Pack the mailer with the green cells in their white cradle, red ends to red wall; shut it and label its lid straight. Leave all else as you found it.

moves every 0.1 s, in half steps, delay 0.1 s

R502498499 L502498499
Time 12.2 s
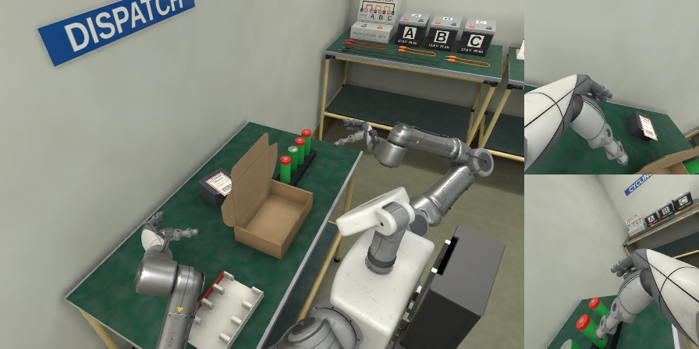C540 R570683516419533549547487587104t509490633i525612635m507613635r489613631e680696480 L436680405541543580590496456104t509510633i525388635m507387635r489387631e438727296

R502496499 L502496499
R502490499e498490501 L502490499e500492500
R502482499e500480500 L500482497e500484500
R502472499e500472500 L500472497e500474500
R502464496e498466501 L502466499e500468500
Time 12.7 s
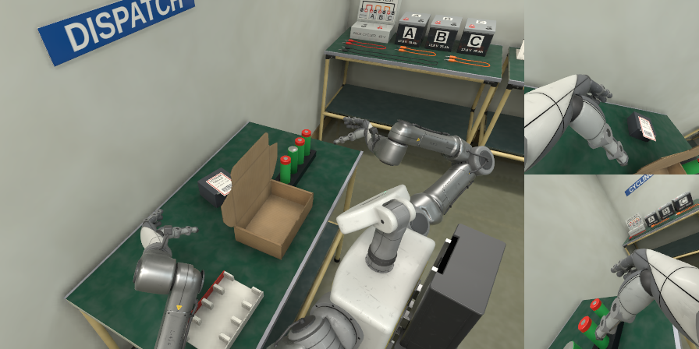C540 R570680516419533549547487587104t509490633i525612635m507613635r489613631e680694480 L435678405541543580590496456104t509510633i525388635m507387635r489387631e438725296

R502456499e497460503 L502456499e498460501
R502450499e497458503 L503450497e497454503
R502458499e497462503 L502458499e498460501
R502460499e498462501 L502460499e500464500
R500460497e498460501 L502460499e501462502
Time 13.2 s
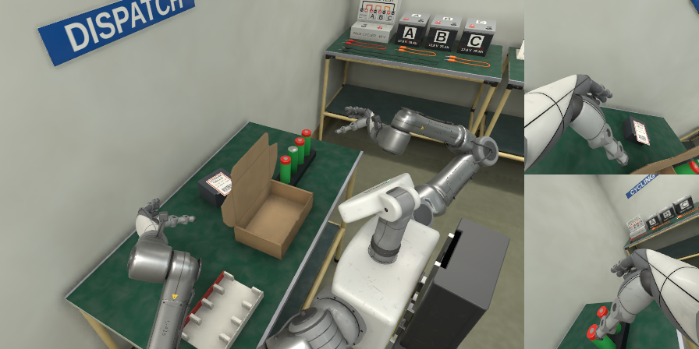C540 R570669516419533548547487587104t509490633i525612635m507613635r489613631e679684480 L435666405541544580590496456104t509510633i525388635m507387635r489387631e438714296

R500458497e500458500 L502458499e500460500
R502460499e500462500 L502462499e500464500
R502462499e498464501 L502462496e501466502
R502460499e500460500 L502458496e501462502
R503460497e500458500 L502460499e500462500
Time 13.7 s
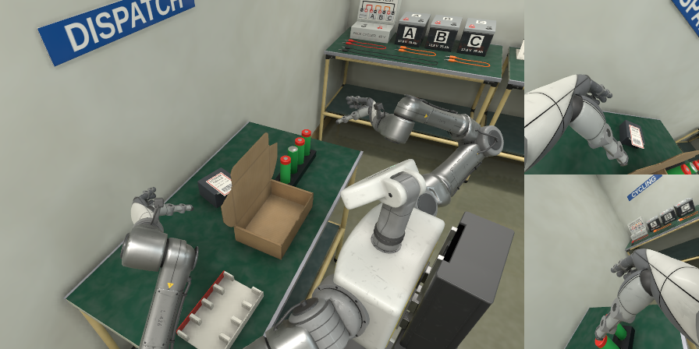C540 R570658516419533548547487587104t509490633i525612635m507613635r489613631e679674480 L435655405541543580590496456104t509510633i525388635m507387635r489387631e438704296

R503458497e500458500 L502458499e500460500
R502456499e498456501 L502456499e498458501
R502456499e498456501 L502456499e498458501
R500460497e498458501 L502460499e500462500
R500462497e498460501 L502462499e500464500
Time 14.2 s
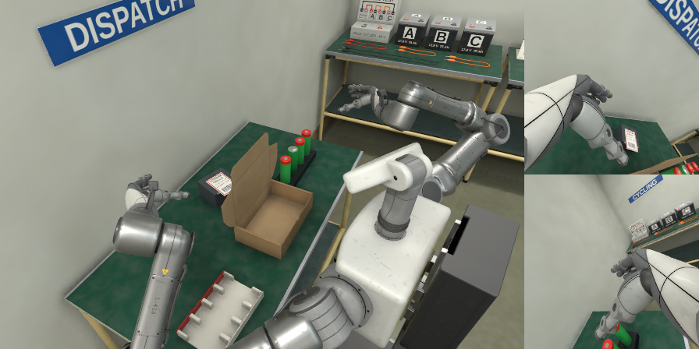C540 R570646516419533549547487587104t509490633i525612635m507613635r489613631e679662480 L435644405541544580590496456104t509510633i525388635m507387635r489387631e438692296

R502462499e498462501 L502462499e500464500
R502458499e498460501 L502458496e500460500
R503458497e498460501 L502458496e500462500
R503458497e500458500 L502458499e500462503
R502458499e500456500 L502458499e500460503
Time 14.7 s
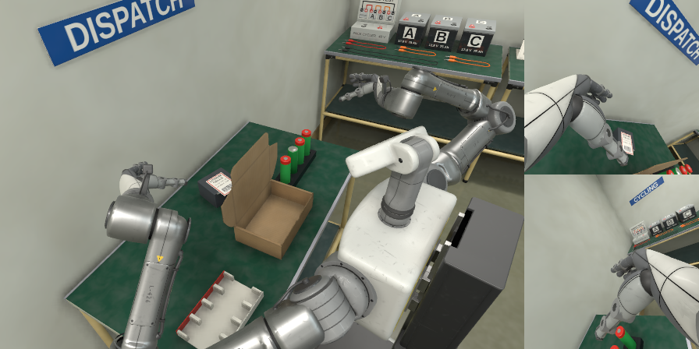C540 R570636516419533549547487587104t509490633i525612635m507613635r489613631e679652480 L435633405541543580590496456104t509510633i525388635m507387635r489387631e438681296

R502456499e498456501 L502456499e500458500
R500454497e498456501 L502454499e500456500
R500458497e498458501 L503458497e500460500
R503464497e500462500 L502464496e500466500
R503462497e500462500 L500462497e501464502
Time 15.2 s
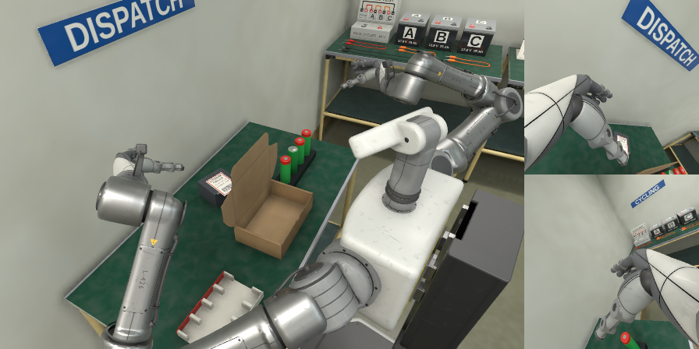C540 R570625516419533548547487587104t509490633i525612635m507613635r489613631e679640480 L436622405541544580590496456104t509510633i525388635m507387635r489387631e438670296

R502458499e498456501 L502458499e501460502
R502458499e500454500 L502460499e500460500
R502466499e502460499 L502466499e502466499
R503474497e502468499 L503474497e502474499
R503482497e500478500 L503482497e500484503
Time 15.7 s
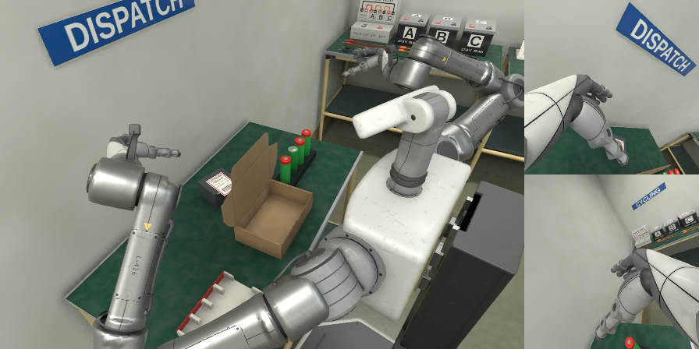C540 R570615516419533549547487587104t509490633i525612635m507613635r489613631e679629480 L435612405541543580590496456104t509510633i525388635m507387635r489387631e438660296

Le500494500
hold
hold
R500496497
hold
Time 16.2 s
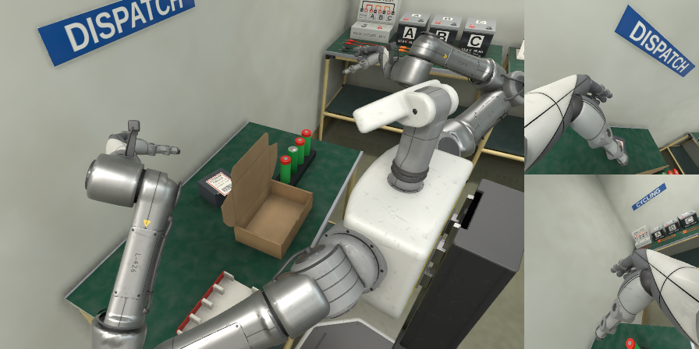C540 R570614516419533549547487587104t509490633i525612635m507613635r489613631e680627479 L436611405541543580590496456104t509510633i525388635m507387635r489387631e439658295

hold
B496495503
B489486508
B480475514
B473466519
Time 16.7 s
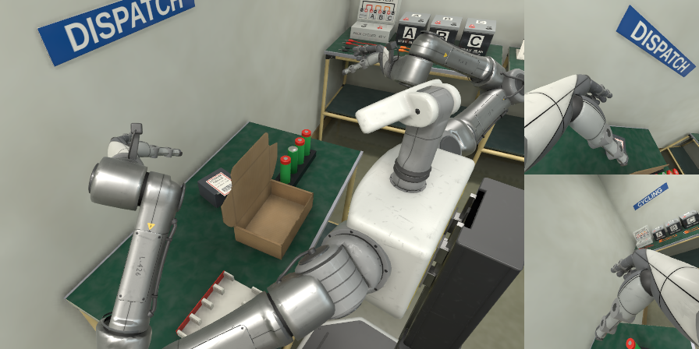C540 R571613516419534547546487588104t509490633i525612635m507613635r489613631e682627481 L438612403540543581590496457104t509510633i525388635m507387635r489387631e443658295

B467458523
B464453526
L498500501 B462451527
B463452527
B466456525
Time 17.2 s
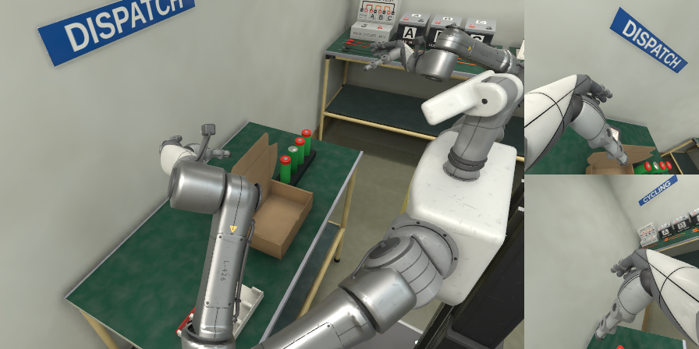C540 R588613524414533539537487592104t509490633i525612635m507613635r489613631e699627497 L467611399532544584594496466104t509510633i525388635m507387635r489387631e477658290

B470461522
B476469517
B483479512
B492490506
hold
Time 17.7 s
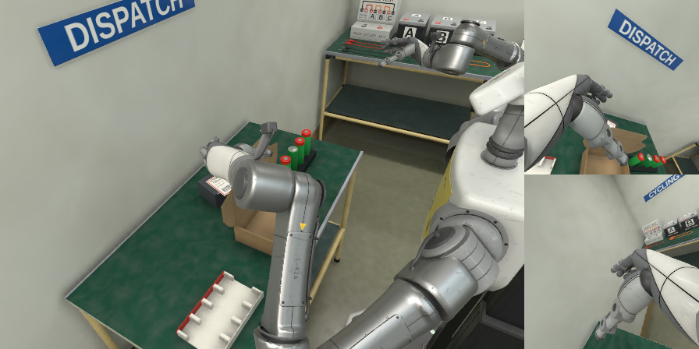C540 R600614530412533533531487594104t509490633i525612635m507613635r489613631e712626512 L486611397526544586596497472104t509510633i525388635m507387635r489387631e506658289

hold
hold
hold
hold
hold
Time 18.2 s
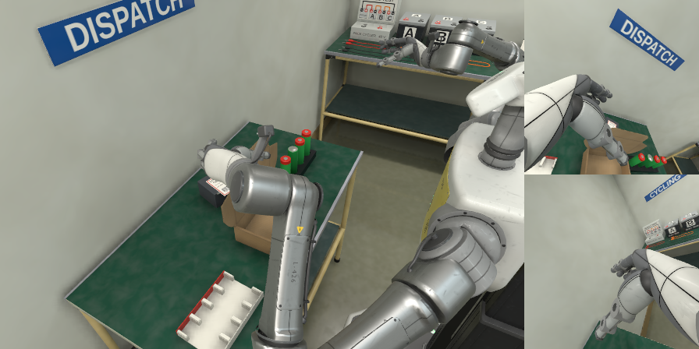C540 R598613529412533534531487594104t509490633i525612635m507613635r489613631e712627513 L485611396527543586596496472104t509510633i525388635m507387635r489387631e507658289

hold
hold
hold
Li498500500m499510500r500504501
Li495500500m498537491r499525499
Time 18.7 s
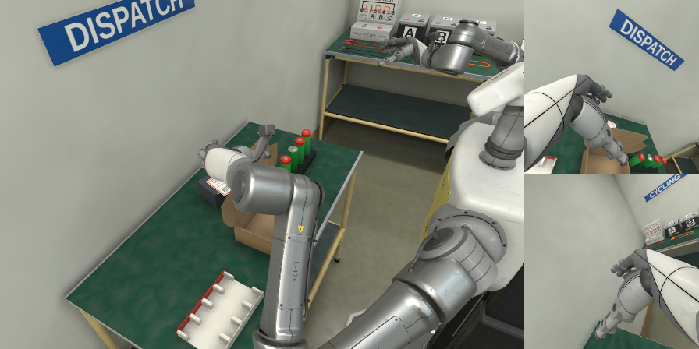C540 R598613529412533534531487594104t509490633i525612635m507613635r489613631e712627513 L485611396527543586596496472104t509510633i525388635m506388635r489387631e507658289

Li493500500m499558467r499561478
Li494500500m501549451r500562450
Lm501525461r502537445
Lm501507482r502509464
Lm501502493
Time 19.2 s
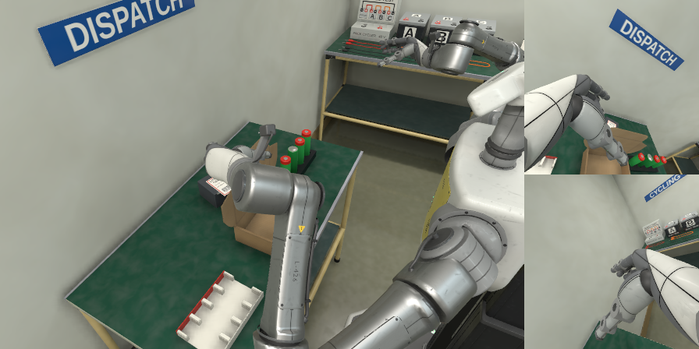C540 R598613529412533534531487594104t509490633i525612635m507613635r489613631e712627513 L485611396527543586596496472074t509510633i517388634m506452587r489457579e507658289

Lm500501495r500500496
Lm500500496
Rm500499500
Ri498500500m499487501r500493501
Ri495500500m498454486r499465497
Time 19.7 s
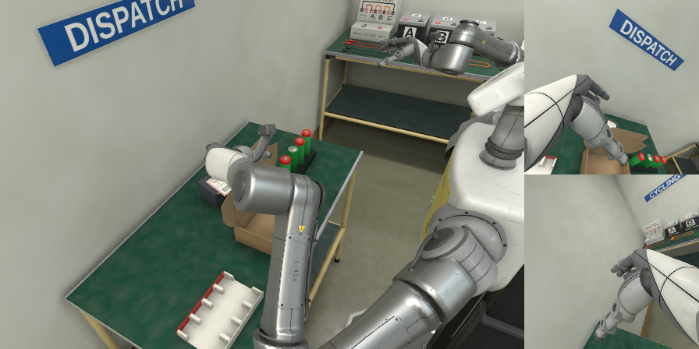C540 R598613529412533534531487594104t509490633i525612635m507612635r489613631e712627513 L485611396527543586596496472074t509510633i517388634m506453581r489457572e507658289

Ri493500499m499443464r500435471
Ri494500499m501454452r501444448
Rm501480464r503471447
Rr501494473
Rm501498493
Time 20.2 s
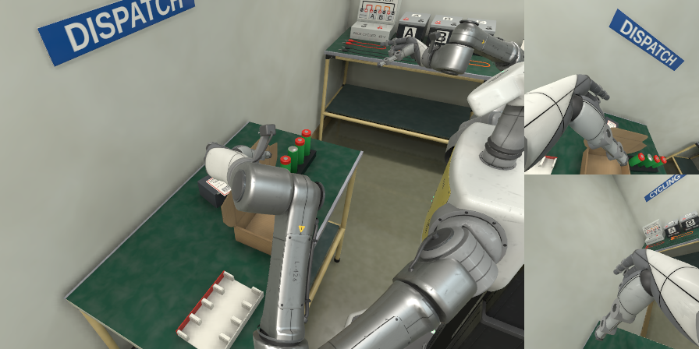C540 R598613529412533534531487594073t509490633i517612634m506547586r489544578e712627513 L485611396527543586596496472074t509510633i517388634m506453581r489457572e507658289

Rm501500495r500500496
Rt500502501i499498501 Lt500498501i499502501
R503502500494498502500t501506501i500491502 L498502501498500507500t501494501i500508501
R504508502483494504500t502509501i500487502e504528502 L491506508497500518500t502491501i500512501
R507526508467492508500t501510500i500487500e506546500 L471522522493500532500t502490500i500512500
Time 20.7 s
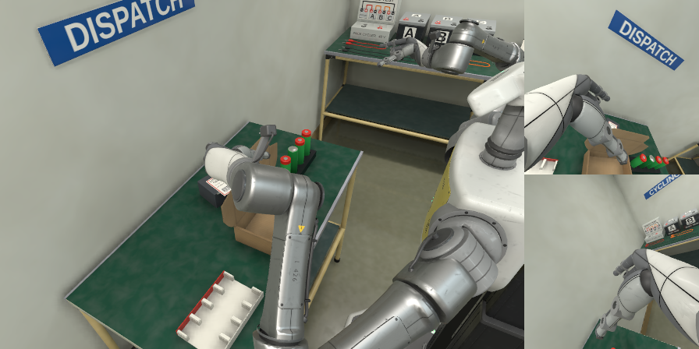C540 R598614529411533531530491595067t509493634i516606636m507547580r489543572e713627512 L484612397525545586596500472067t509507634i516394635m506453581r489457572e507658289

R505552515451490511500i500490499e521548487 L449544536487502546500i500510500
R504576520440490513500i500491500e529544478 L434566543482502555500i500510500
R504594520434494512500t501502499i500491500e529546472 L429584540477502559500t501498499i500510500
R503606519431500512500t501506500i500495500e520540477 L434598528474504562500t501495500i500511500
R500612516431506512500t502509500i500496500e514534483 L444608514470506563500t502491500i500511500
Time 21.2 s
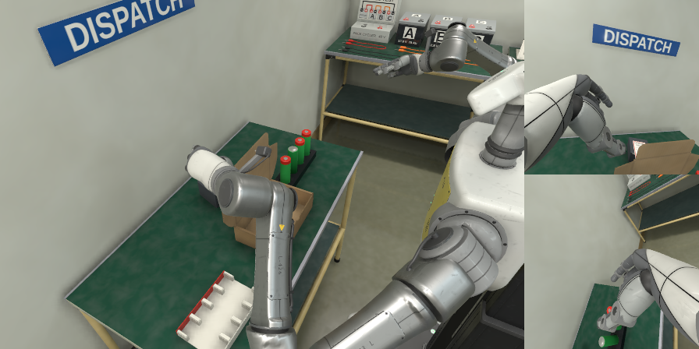C540 R598633533406533508522542588048t511503634i516589636m507547580r489543572e718640509 L468629406501565576586538466049t511497634i516412635m506453581r489457572e506665295

R498616513430512510500t502510500i500496500e509526489 L455614500467508563500t502490500i500511500
R494616508431516509500t502510500e502516496 L465616488464510560500t502489500i500505500
R490616504431522506500t500504500i500494499r500500499 L479618473462512557500t502490500i500504500
R487614500433524505500t500514498i501482497m500500497r500500497 L489618459459514554500t501491500
R483610496435526504500t500499500i500501500m499500500r499500500 L498618449458518552500t501492500
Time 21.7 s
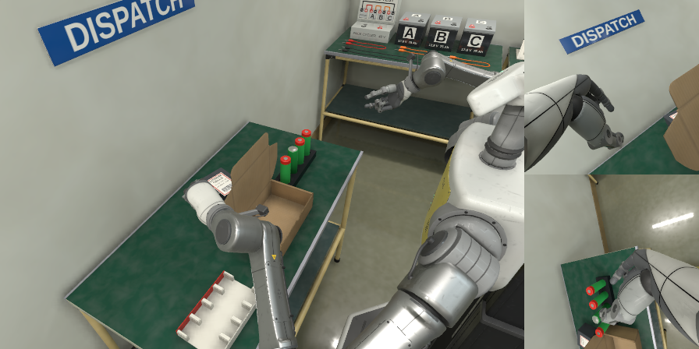C540 R596665536403526503525589539032t513516634i516581635m507547580r489543571e720647506 L456661403466578553551563441027t513481634i517423635m507453580r489457572e515677289

R478606493436530502500t500500501m500500501r500500501e473504526 L508616442455524549500t500498500i500506499m500500499
R471600485438532501500t499497501i499509502e465500533 L516612436455528546500t500488497i501516496m500500497r500500497
R466594479440532501500i500503500 L521608429456532544500t500499500i499500500m501500500r501500500
R462584477443532502500 L525604425456536541500t500497500i500499500m500500501
R459572474446532502500 L528600423459540538500t499503501i499491502r500500501
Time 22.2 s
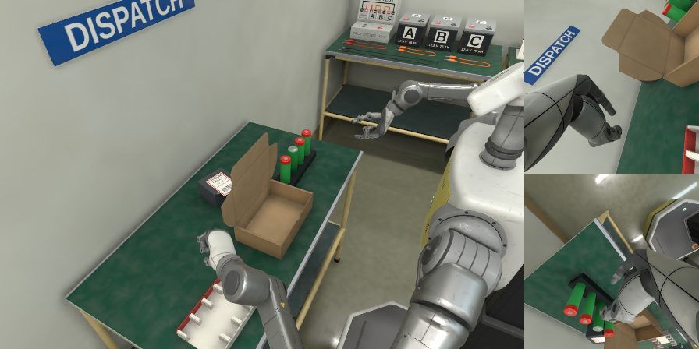C540 R588694533405527516523594476031t513518634i516583635m507547580r489543571e713651512 L458692385441573533505545411015t515472633i517430634m507453579r490457570e528671271

R457562469449532502500 L528592425461544534500
R454554465452530502500 L528580431464544531500
R445548461452530502500 L521564445470542526500
R437542454449530502500 L513548460476540518500
R425532443447532503500 L503530473482530513500
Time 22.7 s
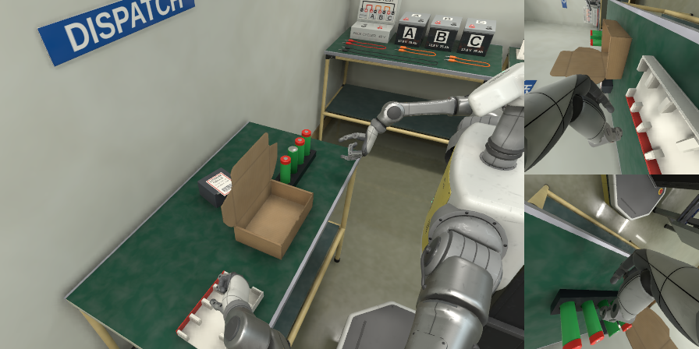C540 R575710525411536529506571430031t513518634i517584635m507547580r489543571e701661519 L465714368433564537459509409019t515474634i516425635m507453580r489457571e532650261

R413522433444532506500 L498514486488518508500
R403506425444530509500e420592503 L500504494494510502500
R398490419447528512500e411590498
R397478420451524513500e407580496
R400470428455520512500e406572492
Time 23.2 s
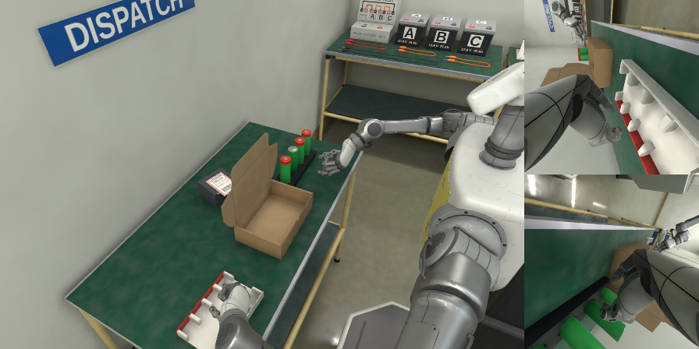C540 R550715506418546533478527406031t513518634i517584635m507547580r489543571e681683522 L465718366434564540448500415019t515474634i516425635m507453580r489457571e528641264

R418472444462516511500
R443480467472510511500
R470486486485506507500
R490490498495502504500
R500496500
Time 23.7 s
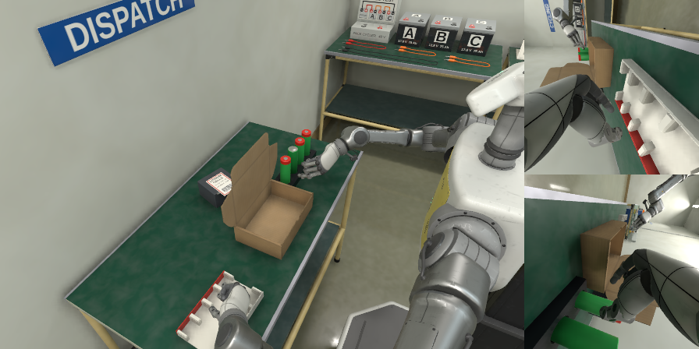C540 R533710496418549530466501406031t513518634i517584635m507547580r489543571e664696519 L465717366434564540448500415019t515474634i516425635m507453580r489457571e528641264

hold
hold
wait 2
R504496502 L504496502
hold
hold
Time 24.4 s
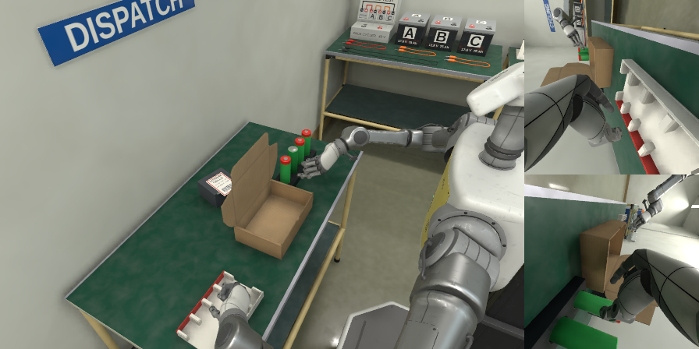C540 R533710496418548530466500406031t513518634i517584635m507547580r489543571e664697519 L465717366434564540448500415019t515474634i516425635m507453580r489457571e528641264

R503498500 L502500499
L495508504
L489520509
L481534514501500502500
L473542518
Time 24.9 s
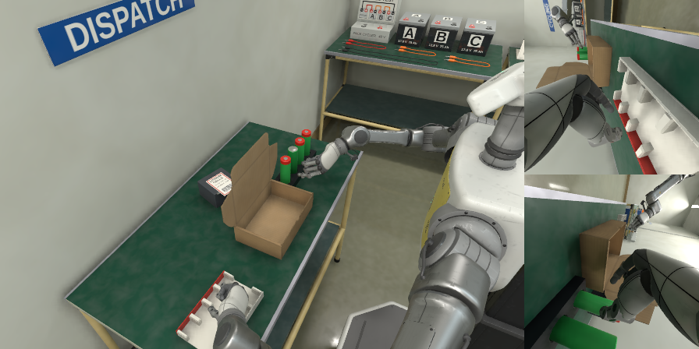C540 R533710496418548530466501406031t513518634i517584635m507547580r489543571e664696519 L463721367434564541448500415019t515474634i516425635m507453580r489457571e526643265

L473542518
L476538515
L484528512
L492516507
L498506501
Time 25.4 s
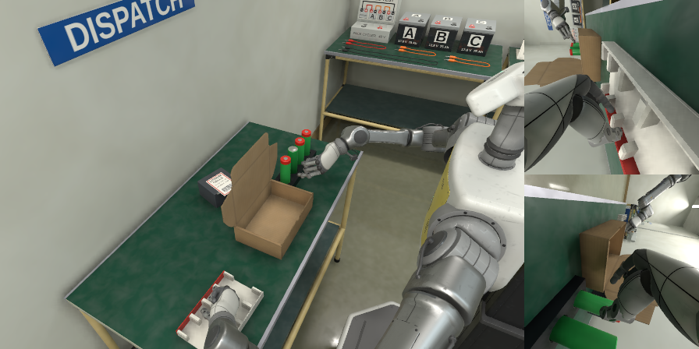C540 R533710496418548530466501406031t513518634i517584635m507547580r489543571e664696519 L456731372434563541448500415019t515474634i516425635m507453580r489457571e521653271

hold
hold
Lt500499500i500502500
Lt501496501i500505500
Li500505500
Lt501496500i500505500
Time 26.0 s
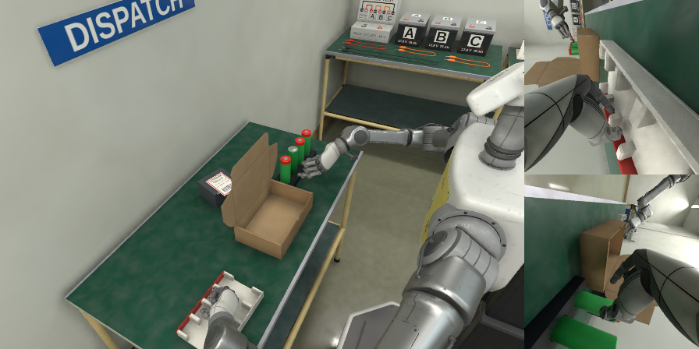C540 R533710496418548530466501406031t513518634i517584635m507547580r489543571e664696519 L456731372434563541448500415016t515472634i517428636m507453580r489457571e521654272

Lt501495500i500505500
Lt501495500i500505500
Li500506500
Lt501495500i501506500
Lt501495500i501506500
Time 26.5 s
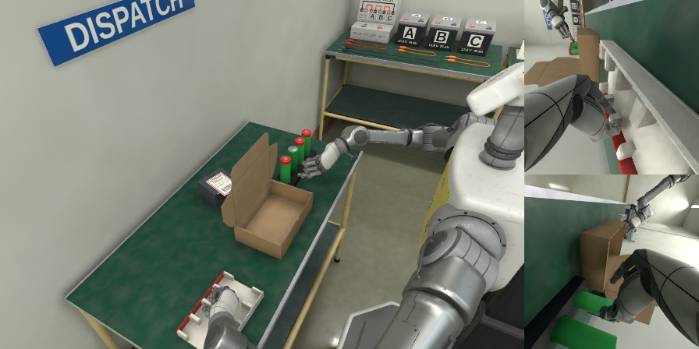C540 R533710496418548530466501406031t513518634i517584635m507547580r489543571e664696519 L456731372434563541448500415005t516465634i517435636m507453580r489457571e521654272

Lt501495500i500501500
Lt501494498i501507498
Lt502481493i504520492m500500497r500500498
L501498502t503470486i506532484r500500497
Lt504467484i506534481m500500496r500500497
Lt504467484i505535481m500500497r500500497
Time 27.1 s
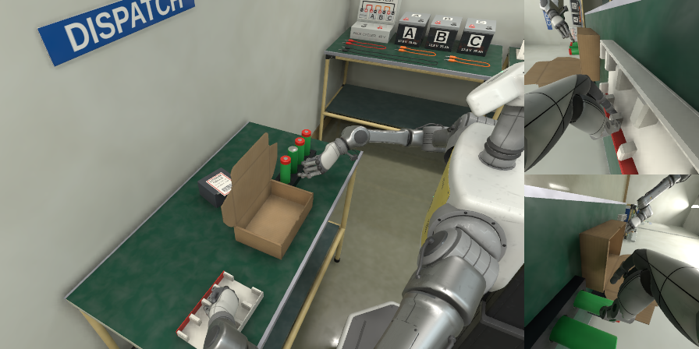C540 R533710496418548530466501406031t513518634i517584635m507547580r489543571e664696519 L456731372434563541448500415000t517461634i519439636m507453577r489457569e521654272

Lt504467485i506534482m500500497r500500497
Lt504467484m500500497r500500497
Lt504467484m500500497r500499497
L502496499t504467484m500500497r500499497
L502490499t504467485m500500497r500499497
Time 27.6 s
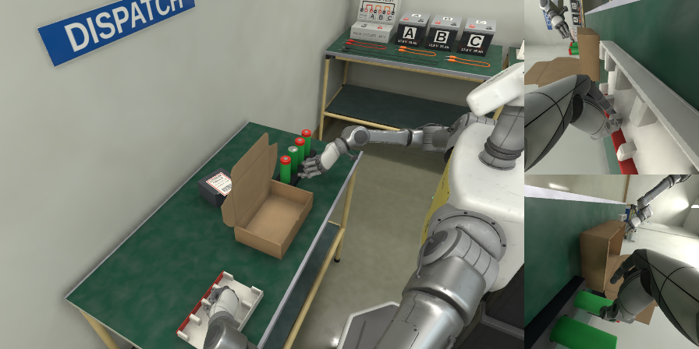C540 R533710496418548530466501406031t513518634i517584635m507547580r489543571e664696519 L456731372434563541448500415000t517461634i518439636m507453572r489456564e521654272

L503478500t504467485m500500497
L507452508t504467485m500500497r500499498
L513428518t504467485m500499498
L525418544500498500500t504467485m500499498r500498499
L537422571t504467485
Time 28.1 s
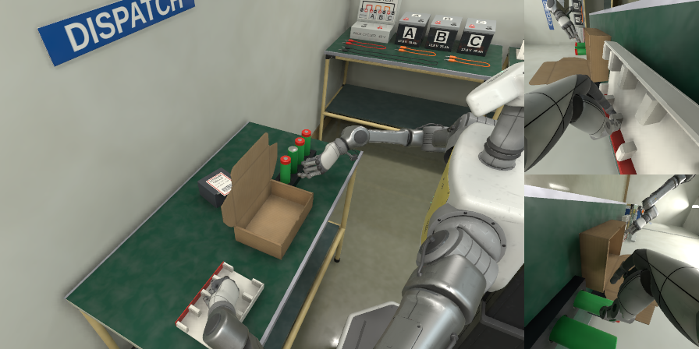C540 R533710496418548530466501406031t513518634i517584635m507547580r489543571e664696519 L457720375434563540448500415000t517461634i518439636m507452568r489454561e521647271

L546438590500498500500t504467485
L554456599t504467485
L559472605t504467485
L560480606500498500500t504467485
L562486608t504467485
